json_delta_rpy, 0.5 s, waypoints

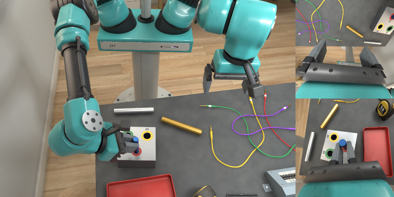R 771 -20 114, -25 74 -63, 95 32 0, 15. L 681 231 276, 0 0 -100, 0 -100 0, 94. Camera 1103 34 732, -63 -1 -77, -2 100 0

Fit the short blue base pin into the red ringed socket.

{"right": {"position": {"x": -0.1, "y": 0.2, "z": -13.4}, "grip": 0.00}, "left": {"position": {"x": 0.1, "y": 0.0, "z": 0.0}}}
